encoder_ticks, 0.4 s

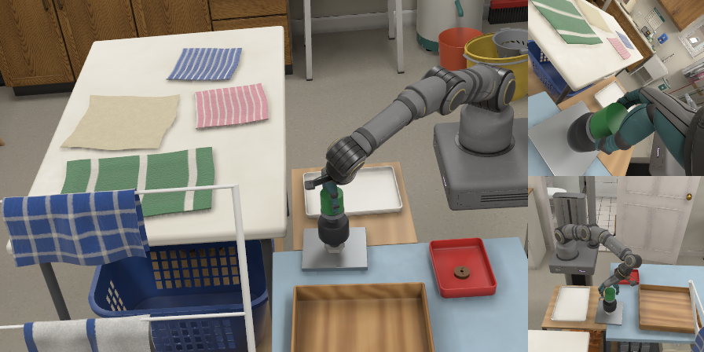R joints -53 58 -15 40 -18 103 121, 462 307 156, 0 0 -100, 18 -98 0, 59, tips 13 3 104, 18 75 105, 3 75 106. Torso joints 575. Base. Camera 467 1647 1221, 8 -80 -59, -99 -3 -10
1441,2707,1878,2503,1839,3223,3430,59,13,3,104,18,75,105,3,75,106,575,0,0,2048

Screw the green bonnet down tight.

1407,2471,1928,2897,1681,2866,3204,59,13,3,104,17,75,105,3,75,106,576,0,0,2048
